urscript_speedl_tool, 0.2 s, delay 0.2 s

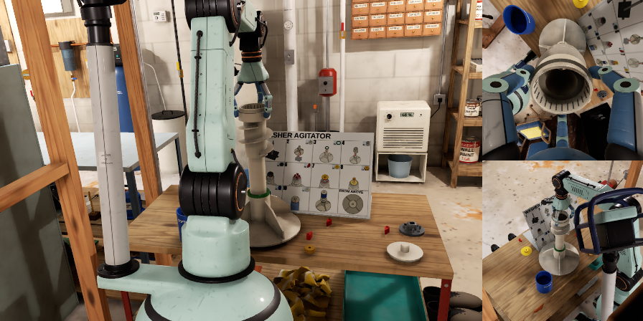R 21 279 1232, -1 100 0, 99 1 16, 92, tips 0 -57 147, 46 26 147, -46 25 147. Base. Camera 1409, -2 33 94, 100 7 0

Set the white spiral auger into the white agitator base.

speedl(in_tool([0.001, 0.000, 0.012, 0.00, 0.00, 0.00]), a=5)
rq_move(117)
set_thumb([0.000, 0.000, 0.000])
set_index([0.000, 0.000, 0.000])
set_middle([0.000, 0.000, 0.000])
set_base([0.000, 0.000, 0.00])
